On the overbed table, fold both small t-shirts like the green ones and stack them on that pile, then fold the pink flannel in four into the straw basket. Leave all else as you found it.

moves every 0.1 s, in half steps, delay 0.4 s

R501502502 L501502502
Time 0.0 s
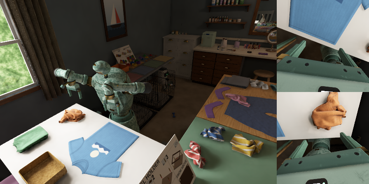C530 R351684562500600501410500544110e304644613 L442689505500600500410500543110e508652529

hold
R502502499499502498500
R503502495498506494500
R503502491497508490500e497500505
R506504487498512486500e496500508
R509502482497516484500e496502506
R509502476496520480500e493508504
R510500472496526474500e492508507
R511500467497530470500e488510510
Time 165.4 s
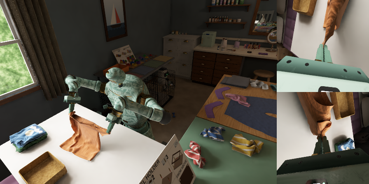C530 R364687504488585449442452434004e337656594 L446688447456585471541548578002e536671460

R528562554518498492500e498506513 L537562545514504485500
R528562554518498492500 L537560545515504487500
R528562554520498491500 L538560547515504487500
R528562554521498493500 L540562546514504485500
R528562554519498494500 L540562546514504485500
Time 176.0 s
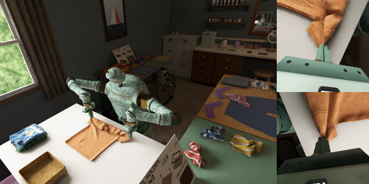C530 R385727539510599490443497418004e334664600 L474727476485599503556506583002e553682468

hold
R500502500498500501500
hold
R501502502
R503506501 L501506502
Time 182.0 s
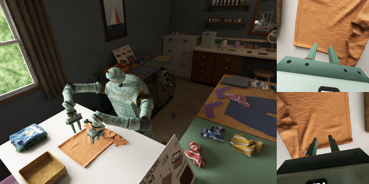C530 R378712487516596478441492420040e343662566 L419712459474596507555508583040e504677454

hold
hold
R513516508505508503500 L507516515500490494500
R524532517513516506500 L511532528498480486500
R530538522513520508500 L515538535497476484500
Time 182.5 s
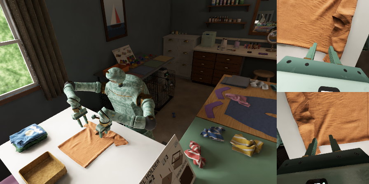C530 R384712498522596484443499418040e341662572 L427712468477596515557501582040e510676454

R530538522513520508497 L515538535497476484497
R530538522514518510500 L515538535497476484500
R529540520514518510500e523478474 L514538531497476484500
R524544517513518508500 L511544528499478484500
R517546513512514505500 L507546521500482485500
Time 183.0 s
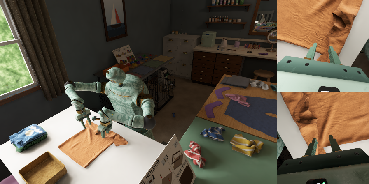C530 R391720502515599491431504428037e343659568 L430720475486599510541497591037e508674454

R509536508509508501500 L504536511501490491500
R503522503 L502522506
R503514501 L501514502
R501512502500500500493 L501514502500500500492
R503508503 L501510504
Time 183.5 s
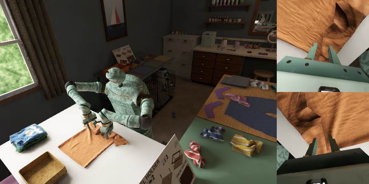C530 R395729505509600500423507437037e348658561 L432729480496600507526494596037e503674454

R506504504500500500493 L502504506500500500493
R506502506 L502500508
R504502505498500501493 L502500508500500500493
R504502505 L502502508
R506502504500500500493 L502502508498500501494
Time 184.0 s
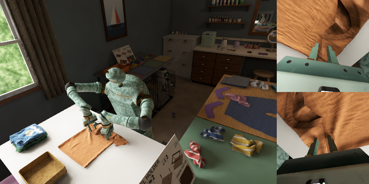C530 R396732506509600501423508437023e348659560 L432732481496600508525493596022e503676454

R506502504 L502502508
R506502506500500500497 L502502508500500500497
R506502506 L502502508
R506502504500500500497 L502502506500500500497
L501502504
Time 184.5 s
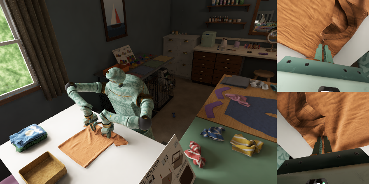C530 R397732507509600500423507437009e348659560 L433732483496600507526494597008e503676454

R503498503 L501500504
R506488506500496500500 L502488508500506500500
R511478509500490500500 L504476513500512500500
R512472511500488500500 L505472517500514500500
R512472511500490500500 L505474517500514500500
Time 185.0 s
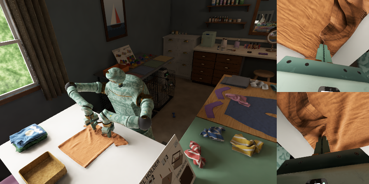C530 R398732508509600500423507437002e348659560 L433732484496600507526494596002e502675454

R509484508500494500500 L503484510
L501494504
hold
R500500500
hold
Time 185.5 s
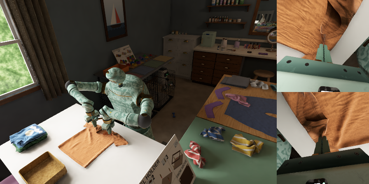C530 R401725510509600501428507431002e349655561 L434725487497600508535494593002e502671455

R501496504498498501500 L504498505500504500500
R507486515498492501500 L513486513501510502500
R512472525497488499500 L521472520501516504500
R515466533497486499500 L524466524501518504500
R515472533497484499500 L526472527499520503500
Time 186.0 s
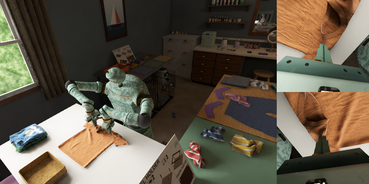C530 R401725510509600501429507430002e349655562 L434725488497600508536494593002e502671455

R520490538497482499500 L527490533499520503500
R524508543496480501500 L531506538499522503500
R525514545496478501500 L534514540499524503500
R524516543496480501500 L531518538497522503500
R522524535496484501500 L526524534497518503500
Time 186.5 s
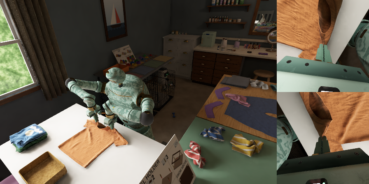C530 R405718518510599499439505421002e348651567 L440718494495600508551496586002e506668455

R519530527496486501500 L522530529496514501500
R519532526499486503500 L519532526498512501500
R519532526497488503500 L519532526499512503500
R519532526496488501500 L516528524497512503500
R516530522496488501500 L509518516498508501500
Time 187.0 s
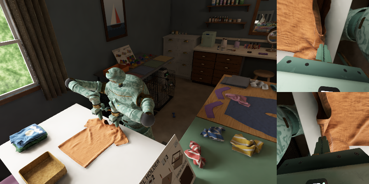C530 R411723528509600497452501412002e347653567 L448723503494600506566500575002e507670455

R509518514 L502508506
hold
hold
hold
hold
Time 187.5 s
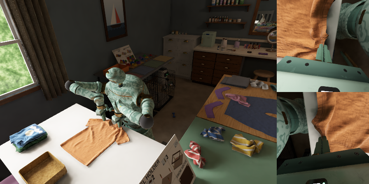C530 R415730533507600495461498408002e347656563 L451728508493600505571501570002e506674454

hold
R500504500 L502502499
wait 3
R504504507509504495512 L504510507512500492512
R506508513516506491520 L508518512522500484520
R507508515514504491500 L510516512521498487500
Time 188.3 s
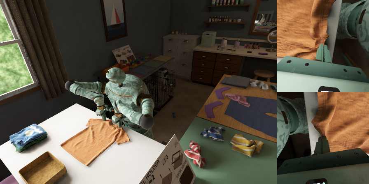C530 R415730533507600495461498408002e347656563 L451729508493600505571501570002e506674454

R505504517508500493508 L512508511512498492508
R508502518505500496500 L513502515508498493500
R504500518505502496503 L512500511506494494503
R493482511504512499500 L511482496499486498500
R482460504499522504503 L509458482492480502503
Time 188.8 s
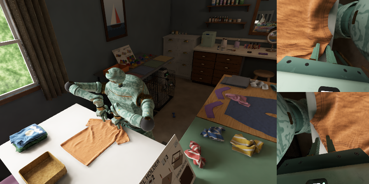C530 R416731536513599504459509409030e346659563 L453731510502598518570485570030e507678454

R478450503498526507500 L510446478489478504500
R475452502497528505500 L504450473489476504500
R470468499499528503500 L476462464489470504500
R470484499501524502500 L451476459491470505500
R479496500503514501500 L460490473495480504500
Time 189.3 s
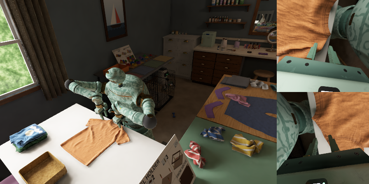C530 R413723538513599503445509417036e345653570 L456722507499599516558488580036e513671455

L486498490
hold
hold
R485498499501510502503 L471494482496486506504
R472496498501522502504 L443484459492472509506
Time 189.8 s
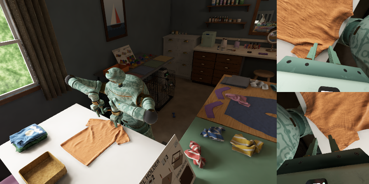C530 R408719538512599502434509426036e344649578 L448717500495599510544493590036e512665456

R466496498501526502500 L432480451490466509500
R464496499501526502500 L432480451490464509500
R466494498501524504500 L432480451490464509500
R466496500501524504500 L432480451490464509504
R466496498501526502500 L434480450490466509500
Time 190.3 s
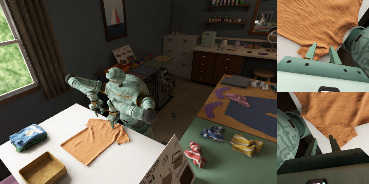C530 R403718538511599501425509435040e343649582 L439714494489599505529499596042e509663457

R466496498501526502504e500488532 L432480451490466509500
R466496498501524502500e501490529 L432480451490464509500
R468496500501524504500e499494523 L430482453491464511500
R472504498501522504500 L421498469492466513500
R478510497499520504500 L413516484492468515503
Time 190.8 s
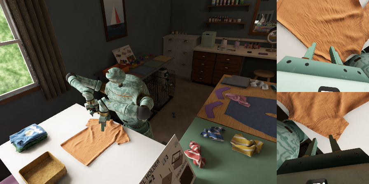C530 R394716537509600500412508454042e341648590 L421709480482598492497507600046e499658459

R482516495499520504500 L408526494492470515500
R482516495501518504500e496508499 L406526494493470517500
R482514495501518504500e492518496 L408526494493470517500
R480514496501518504500 L406526496493470517500
R482516495501518504500 L406526496493470517500
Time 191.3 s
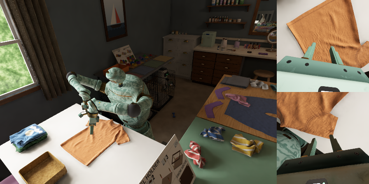C530 R386717536506600499404505473044e341648593 L399709473476595479466512593049e482656464

R482516495501518504500 L406526496493470517500
R482514495499520504500 L408526496495470516500
R482514497499520504500 L406526494495472516500
R482514495501518504500 L404526495493472517500
R482516495501518502500 L410528495493472517500
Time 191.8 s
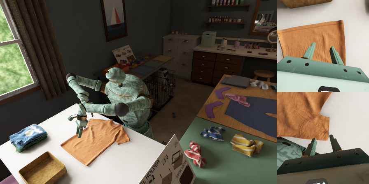C530 R381721535503600500401503490044e339651592 L375716471471590467440510579049e461661474

R489528497501512502500 L436536497494478514500
R499538498500508500500 L463544497495488512500
R504542499 L477550495495492512500
R504540499498504501500 L481550493495494510500
R500526500 L489532497498496507500
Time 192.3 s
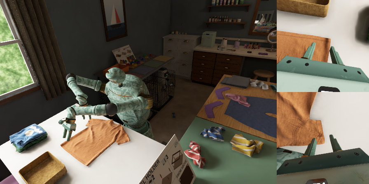C530 R376726534500600500400500506044e339652592 L353723470470584455421504561049e442673492

R502512499500502500494 L496514499499498503492
R504508499 L504506499
R504508501500500500493 L506506498500502500492
R506506500501498502493 L507506496
R506506500501500502493 L506506494502500499493
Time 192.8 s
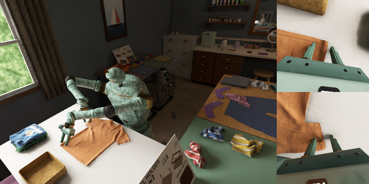C530 R377733533500600500400500509042e338656589 L349732469467581451418500557041e439680496

R508508499501500502492 L506506494
R508508499 L506506494500500500493
R508506499500500500493 L508506493500500500500
R509508501 L508506493502500499493
R507508502500500500494 L507506496
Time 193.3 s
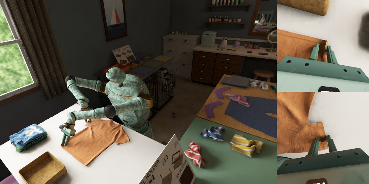C530 R379733533500600500400500509022e338655588 L350732468467581451418500557026e440679493

R509506501 L507506496500500500496
R508506499500498500497 L509506495
R508506499 L507506496502500499497
R504506501501500502497 L505506496
R503504501 L503504497
